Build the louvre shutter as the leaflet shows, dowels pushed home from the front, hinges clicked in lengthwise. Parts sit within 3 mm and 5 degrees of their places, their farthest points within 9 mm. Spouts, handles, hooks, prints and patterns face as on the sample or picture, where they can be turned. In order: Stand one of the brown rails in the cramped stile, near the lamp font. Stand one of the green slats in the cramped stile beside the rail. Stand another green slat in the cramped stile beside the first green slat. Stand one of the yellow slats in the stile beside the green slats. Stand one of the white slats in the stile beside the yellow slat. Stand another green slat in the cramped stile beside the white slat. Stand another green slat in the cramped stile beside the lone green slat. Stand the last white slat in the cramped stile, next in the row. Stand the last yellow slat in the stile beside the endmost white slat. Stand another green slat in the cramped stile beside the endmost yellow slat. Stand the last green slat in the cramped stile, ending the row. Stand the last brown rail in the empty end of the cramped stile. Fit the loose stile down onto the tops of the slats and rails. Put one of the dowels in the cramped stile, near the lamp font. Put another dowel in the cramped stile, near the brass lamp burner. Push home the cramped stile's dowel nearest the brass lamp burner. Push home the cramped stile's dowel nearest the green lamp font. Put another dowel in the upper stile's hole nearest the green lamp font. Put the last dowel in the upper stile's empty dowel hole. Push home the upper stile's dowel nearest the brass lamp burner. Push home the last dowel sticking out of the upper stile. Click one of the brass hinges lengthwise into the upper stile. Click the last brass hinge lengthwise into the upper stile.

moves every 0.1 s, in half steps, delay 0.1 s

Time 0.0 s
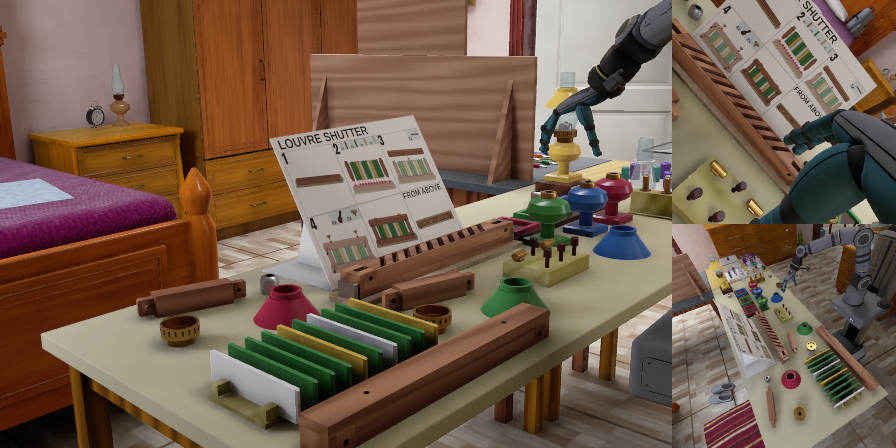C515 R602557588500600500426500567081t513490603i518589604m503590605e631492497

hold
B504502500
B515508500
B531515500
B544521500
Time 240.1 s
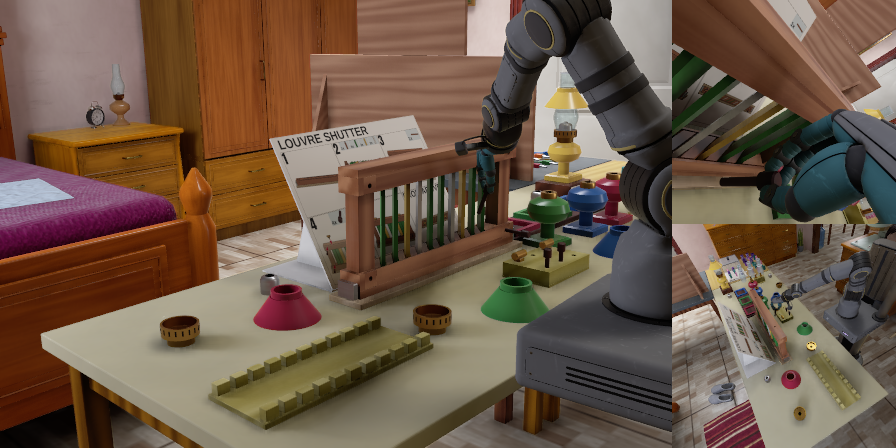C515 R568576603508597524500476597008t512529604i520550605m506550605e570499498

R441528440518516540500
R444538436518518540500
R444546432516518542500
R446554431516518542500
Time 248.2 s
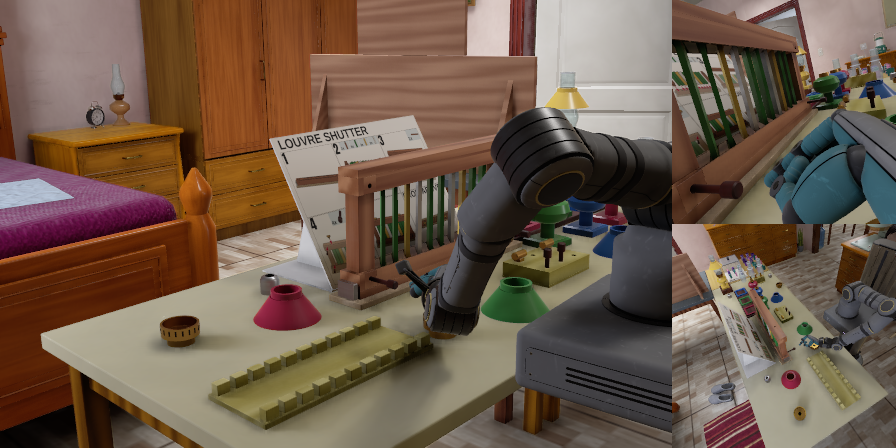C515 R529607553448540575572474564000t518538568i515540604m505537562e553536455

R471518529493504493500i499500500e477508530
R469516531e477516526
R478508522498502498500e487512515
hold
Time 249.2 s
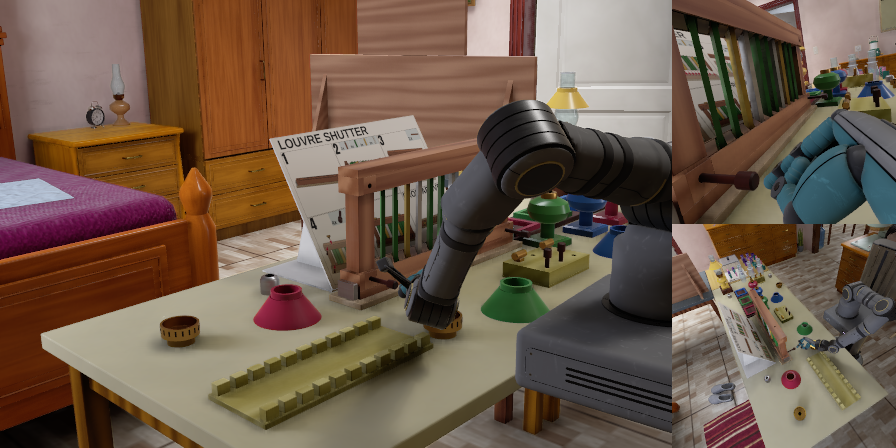C515 R525609557452547575573474563000t517537567i515539604m505537562e549536461

R486504517
R480504520
R482504518
hold
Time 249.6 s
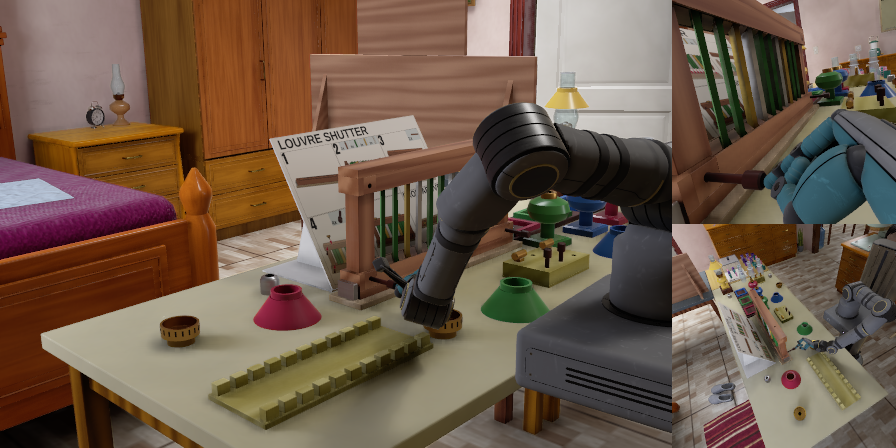C515 R523610559453547575573474563000t517537567i515539604m505537562e548537462

Ri500502501
R489500511
Ri500502501
hold
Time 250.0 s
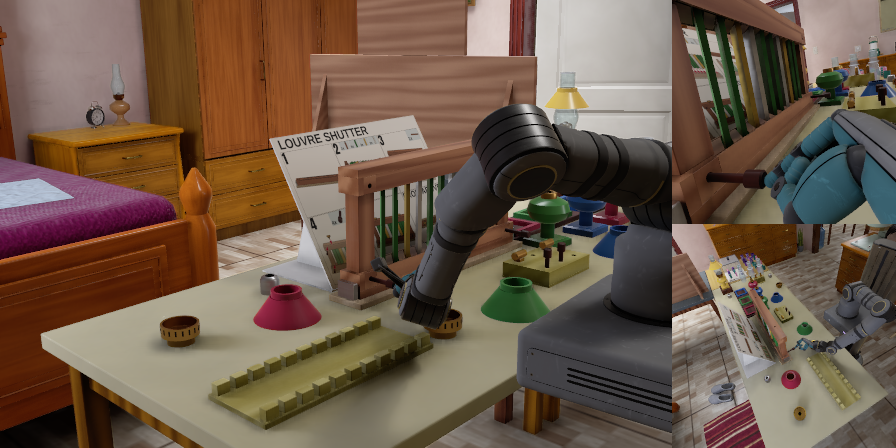C515 R523610560453547575574474562000t517537567i514541605m505537562e548537463

Ri500498499
Ri501496499
hold
R485502509i501495498
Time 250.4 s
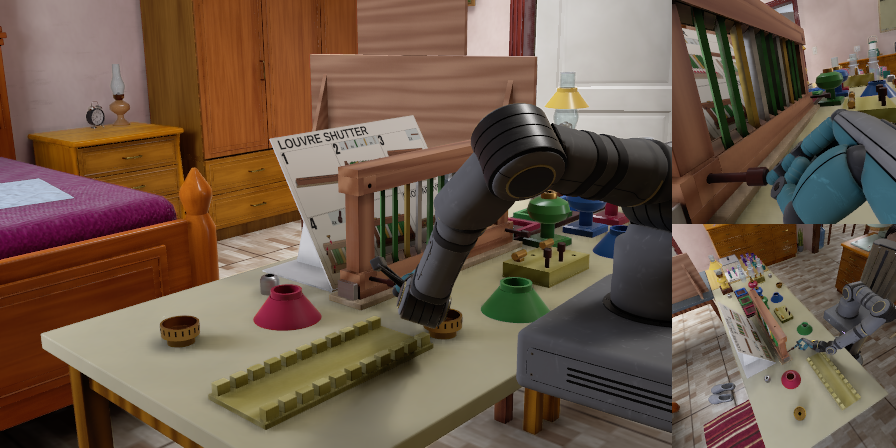C515 R523610560453547575574474562000t517537567i514543606m505537562e547537463

R479504512
R477504514i501494498
R477504514i501494498
Ri501493498
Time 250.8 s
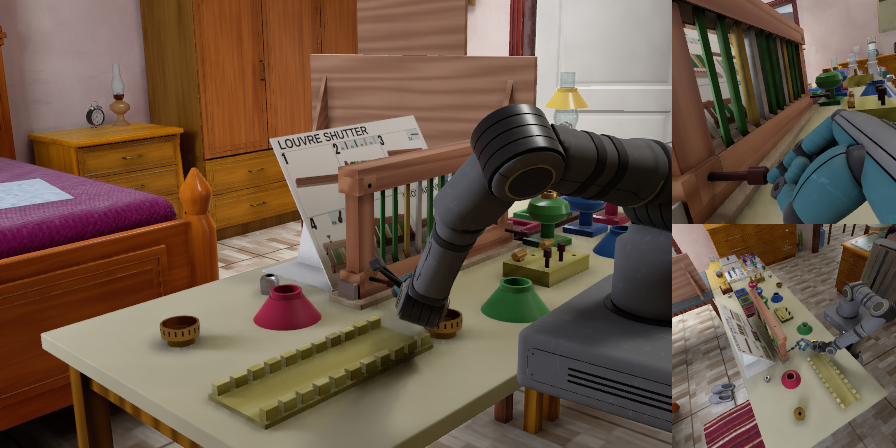C515 R523610560454547575574474562000t517537567i514546606m505537562e547537464

hold
Ri502492497
Ri502491497
R478500516i502490497
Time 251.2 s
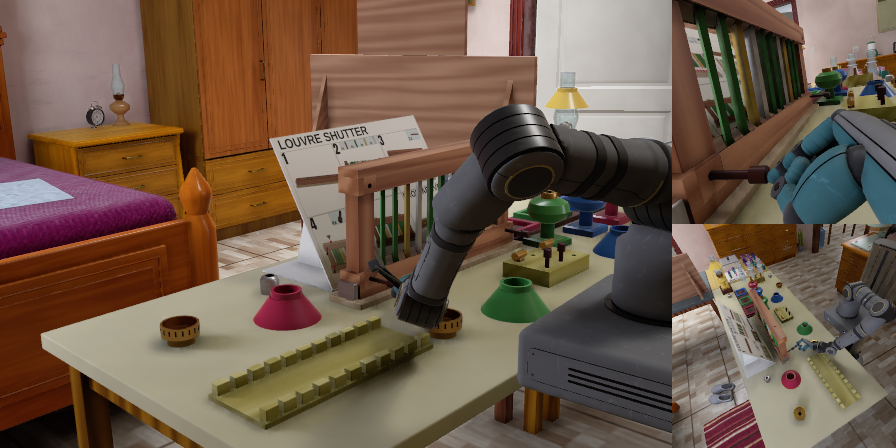C515 R522610560454547575574474562000t517537567i513546606m505537562e547537464

R474500516i502489497
R472500515
Ri502488496
hold
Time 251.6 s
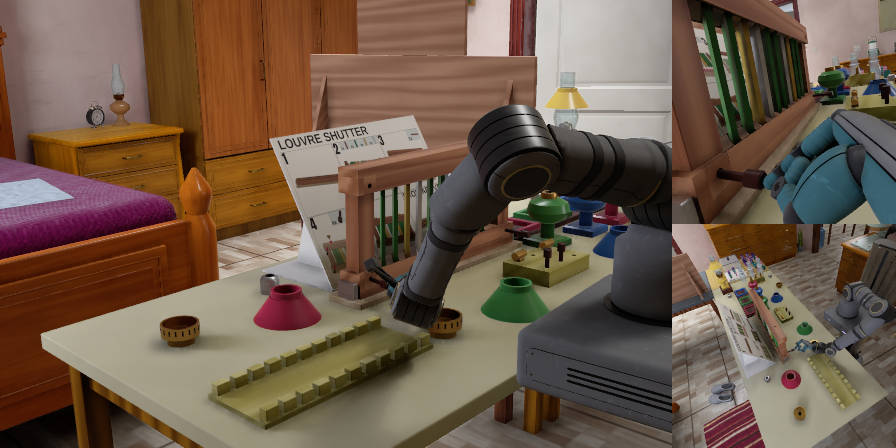C515 R521610561454547575574474562000t517537567i515537604m505537562e547537465

hold
R482498516i501497499
R480498522
R478498524i500498499
